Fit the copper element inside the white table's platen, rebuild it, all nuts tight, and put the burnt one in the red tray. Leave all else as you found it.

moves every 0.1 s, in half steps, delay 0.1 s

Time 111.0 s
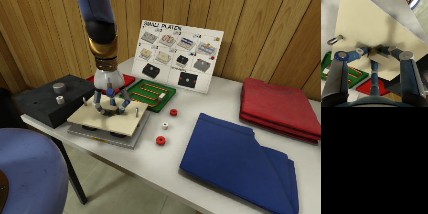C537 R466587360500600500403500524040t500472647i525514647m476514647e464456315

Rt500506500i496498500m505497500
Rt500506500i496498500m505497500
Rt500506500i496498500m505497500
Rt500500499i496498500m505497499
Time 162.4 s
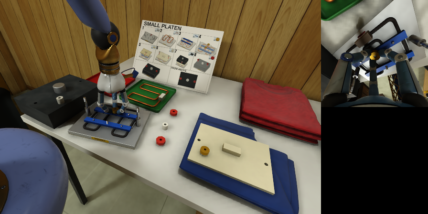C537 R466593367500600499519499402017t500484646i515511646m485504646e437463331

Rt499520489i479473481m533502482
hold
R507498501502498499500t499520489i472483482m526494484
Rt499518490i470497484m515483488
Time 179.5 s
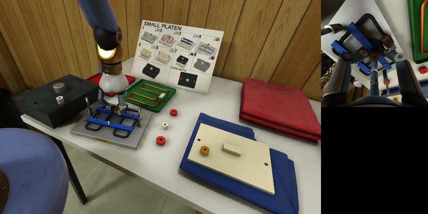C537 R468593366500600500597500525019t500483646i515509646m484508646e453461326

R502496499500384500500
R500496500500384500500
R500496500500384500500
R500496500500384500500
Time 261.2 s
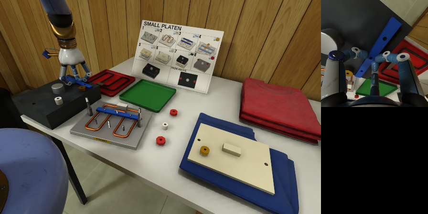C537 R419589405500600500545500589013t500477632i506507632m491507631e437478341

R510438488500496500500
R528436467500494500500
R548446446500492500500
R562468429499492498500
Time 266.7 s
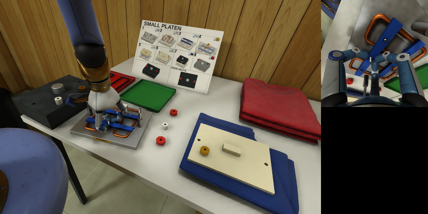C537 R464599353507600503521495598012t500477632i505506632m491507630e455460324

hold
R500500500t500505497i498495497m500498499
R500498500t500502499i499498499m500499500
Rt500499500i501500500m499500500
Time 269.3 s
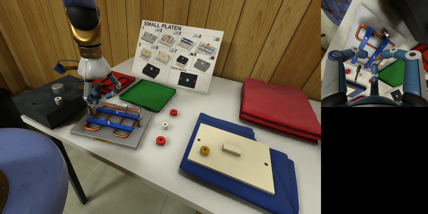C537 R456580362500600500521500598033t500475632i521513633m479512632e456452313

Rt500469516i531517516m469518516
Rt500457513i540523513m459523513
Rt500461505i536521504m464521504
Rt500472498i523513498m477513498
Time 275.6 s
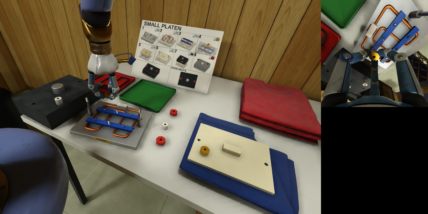C537 R462580370500600500492500400019t500482646i515509646m485509646e489471310

R532506483499464498500
R514504493498482501500
R504502495
R502500499500498500500
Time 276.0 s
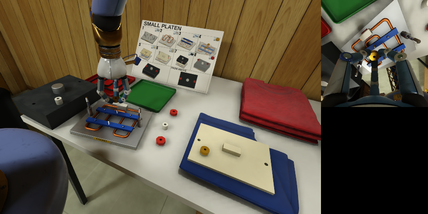C537 R468581366499600500516500401019t500482646i515509646m485509646e495473304

R502500499m513491493
hold
hold
hold
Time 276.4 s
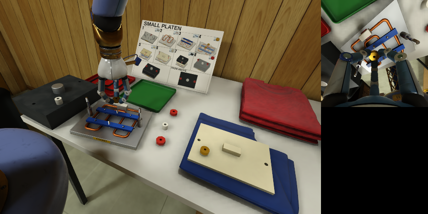C537 R468581366500600500517500401019t500482646i515509646m485509646e495473303

R498518501
R498534501
R500538500
R499532498
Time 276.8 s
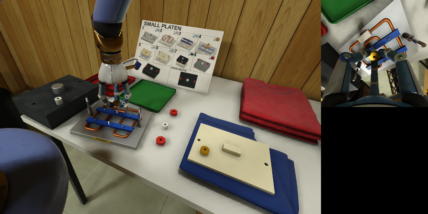C537 R468586366500600500516500401019t500482646i515509646m485509646e495475305

R499524498
R500516500
R500510500
hold
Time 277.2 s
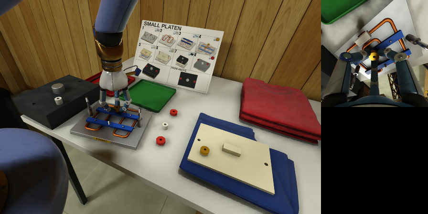C537 R468591366500600500516500401019t500482646i515509646m485509646e496478307

hold
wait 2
R500504500
R500510500
R500508500
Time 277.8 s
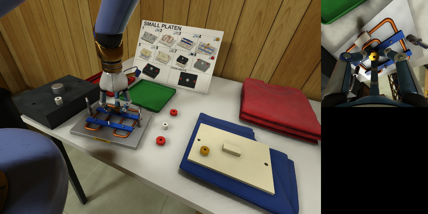C537 R468592366500600500516500401019t500482646i515509646m485509646e496479308

hold
R500502500
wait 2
R500502500500516500500t500513494i482491490m517490490
R500502500500532500500t500514493i481490489m518489489
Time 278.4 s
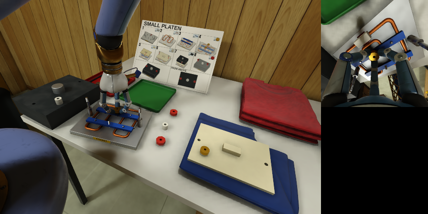C537 R468593366500600500516500401019t500482646i515509646m485509646e496479308

R500502500500546500500
R499502498500558500500
R499502498500582500500e484484508
R499502498500604500500
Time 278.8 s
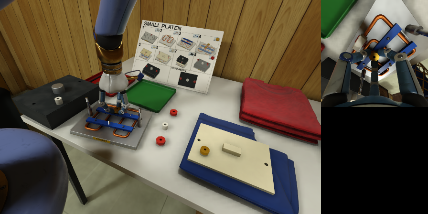C537 R468593366500600500477500403019t500482646i515509646m485509646e493476310

R499502498500616500500
R497500499500620500500
R497500499500620500500
R498502501501618502500
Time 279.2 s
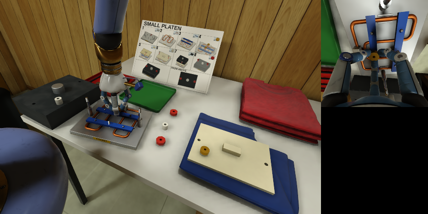C537 R467593366500600500417500444019t500482646i515508646m485509646e487472312

R498502501501618502500e469484514
R498500501500618500500
R498500501500618500500
R498502501501618502500
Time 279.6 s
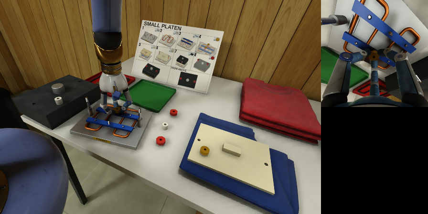C537 R467593366500600500404500528019t500482646i515508646m485509646e480467315

R498500501501618502500
R499500503501616502500
R499502503501616502500
R501502502500618500500
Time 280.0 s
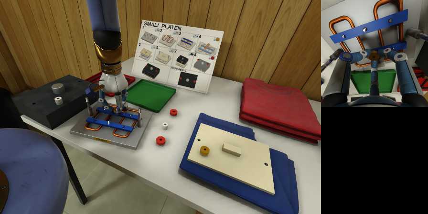C537 R467593366500600500461500592019t500482646i514508646m485508646e471463319

R501500502500618500500
R501500502501618502500
R500502500501616502500
R500502500500616500500
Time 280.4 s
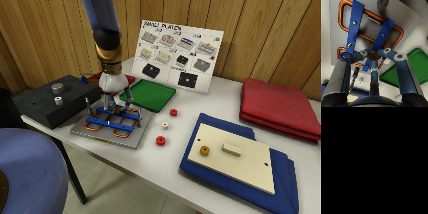C537 R468593367500600500546500589019t500482646i514508646m485508646e463462322

R500500500500618500500e470498511
R500500500500618500500
R500502500501616502500
R500502500500616500500
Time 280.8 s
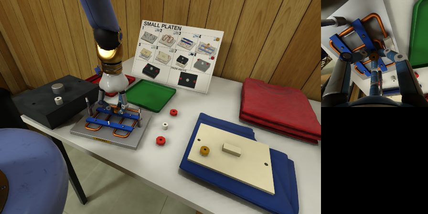C537 R468593366500600500598500521019t500482646i514509646m485509646e456461325

R500502500500618500500
R499502498500618500500
R499502498500616500500
R499502498500616500500
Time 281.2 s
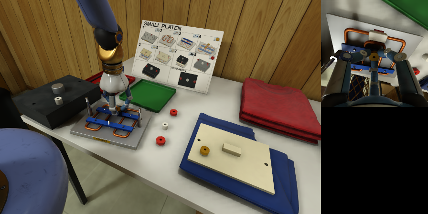C537 R468593366500600500579500438019t500482646i514509646m485509646e448461327

R499502498500618500500
R499502498500618500500
R497502499500618500500
R497502499498608501500e468510512
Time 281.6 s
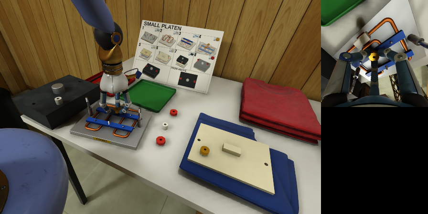C537 R468593366500600500503500400019t500482646i514509646m485509646e439463330

R497502499498568501500
hold
R499502498500504500500
Ri482489490m517487490
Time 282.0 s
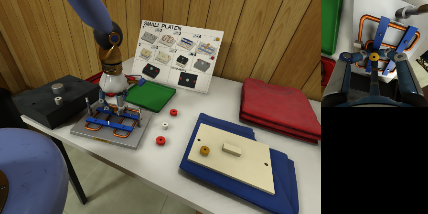C537 R468593366500600500452500412019t500482646i515509646m485509646e435464332

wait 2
Rt500507497i491495495m509494495
Rt500501500i499500500m500501500
Rt500499500i500501500m499501500
Rt500499500i501501500m499501500
Rt500498500i501501500m498501500
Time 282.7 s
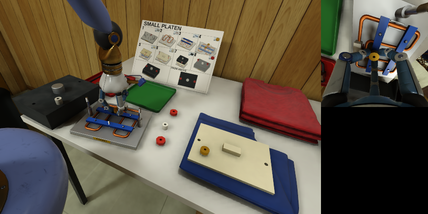C537 R468593366500600500451500413022t500480646i516509647m484510646e435464331

Rt500498500i502501500m498501500
Rt500495500i505503500m495502500
Rm496502500
Rt500497500
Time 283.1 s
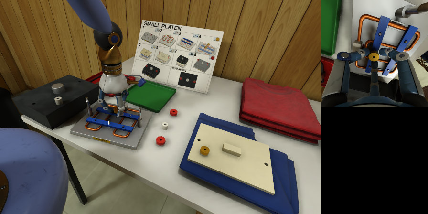C537 R468593366500600500452500412029t500476646i519511646m481511646e435464332

hold
R500498500500474500500
R500494500500428500500
R501492502500394500500
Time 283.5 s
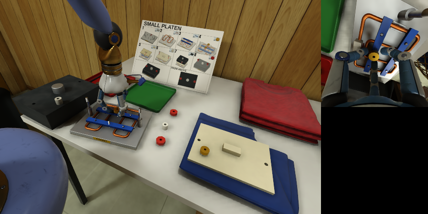C537 R468593366500600500465500406034t500475646i522512647m479512646e436464331

R501494502500384500500
R499496503502384499500
R500498500502384499500
R500500500500384500500
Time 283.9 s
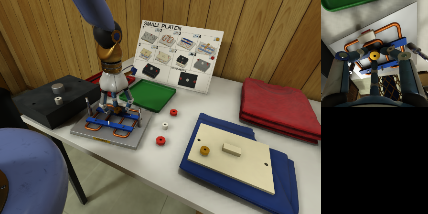C537 R468592366500600500548500412034t500475646i522512647m479512646e442461328

R500500500500386500500
R500500500500386500500
R500498500500384500500
R503498501500384500500e542500485
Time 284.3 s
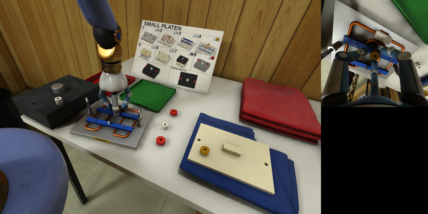C537 R468592366500600500598500480034t500475646i522512647m479512646e450460326

R502500499500384500500
R500500500500386500500
R500500500500386500500
R500500500500384500500
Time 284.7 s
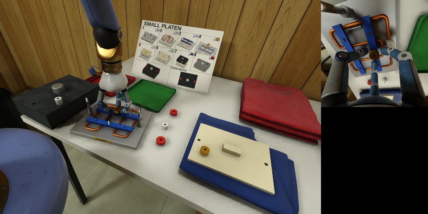C537 R468592366500600500571500570034t500475646i522513647m479512646e460461322

R500500500500384500500
R500500500499386498500e542508485
R500500500499386498500
R500500500500384500500
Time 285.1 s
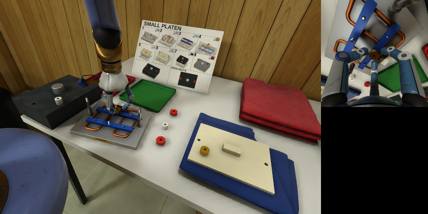C537 R468592366500600500493500600034t500475646i522513647m479512646e468462319

R500500500500384500500
R500500500500384500500
R500500500500384500500
R500500500499386498500
